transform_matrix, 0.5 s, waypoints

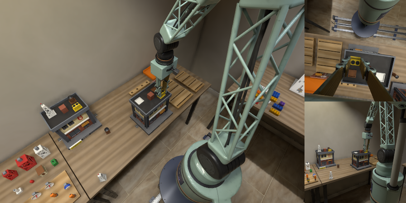R 270 -401 225, 0 0 -100, 68 73 0, 37. Base. Camera 308 202 930, 2 -60 -80, -100 -4 1
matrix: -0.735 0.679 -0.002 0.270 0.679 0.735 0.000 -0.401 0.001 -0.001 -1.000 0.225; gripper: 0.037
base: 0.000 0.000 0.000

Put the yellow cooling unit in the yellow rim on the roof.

matrix: -0.735 0.679 -0.001 0.270 0.679 0.735 -0.001 -0.402 0.000 -0.001 -1.000 0.217; gripper: 0.029
